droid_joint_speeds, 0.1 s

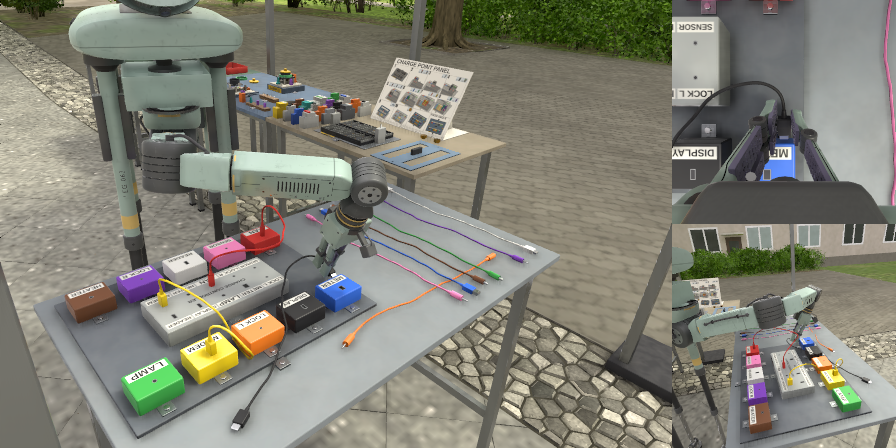R joints 12 104 -95 85 -56 102 54, 621 260 60, -39 -15 -91, -35 94 -1, 17. Torso joints 617. Base. Camera 1465 -74 628, -82 34 -46, 37 93 3

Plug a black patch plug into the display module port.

[0.06, 0.08, 0.07, 0.10, -0.10, -0.14, 0.00, 0.89, 0.000, 0.000, 0.000, 0.00]
